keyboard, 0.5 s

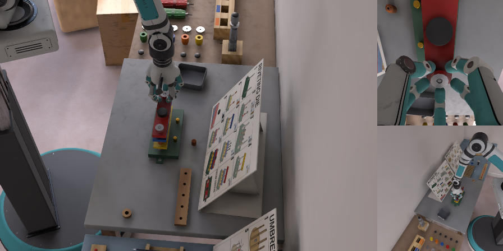R -85 1215 1091, 0 100 0, -52 0 85, 35, tips 0 -26 147, 25 -8 147, 15 21 146, -15 20 147, -24 -8 147. Base. Camera 1346, 0 79 62, 100 0 0

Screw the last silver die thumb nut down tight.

> r1 q38 x15 thumb 0 7 0 index -8 3 0 middle -4 -6 0 ring 4 -7 0 little 8 3 0
